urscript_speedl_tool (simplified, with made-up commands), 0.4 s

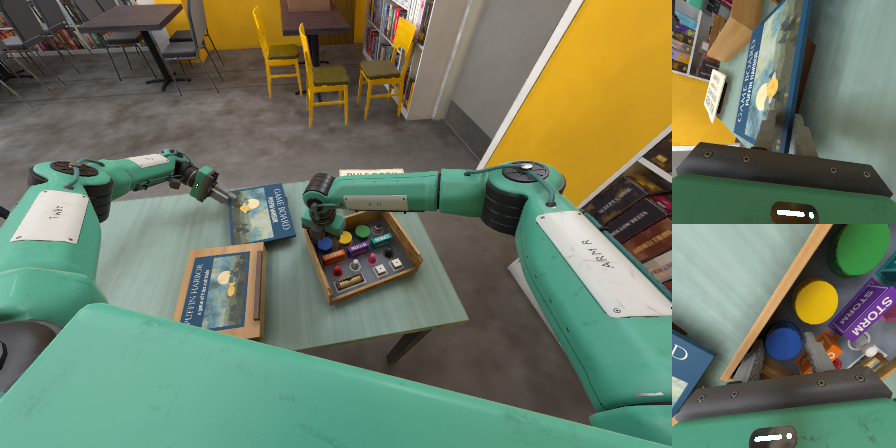R -32 601 407, 1 100 0, 92 -1 -39, 54. L -359 597 581, 81 53 -25, -58 79 -19, 22. Base. Camera 641, 0 78 62, 100 0 0

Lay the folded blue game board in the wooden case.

right: speedl(in_tool([0.000, 0.000, -0.047, 0.00, 0.00, 0.00]), a=5)
right: rq_move(140)
left: speedl(in_tool([0.028, -0.076, -0.049, 0.44, -0.01, 0.24]), a=5)
left: rq_move(252)
set_base([0.000, 0.000, 0.000])
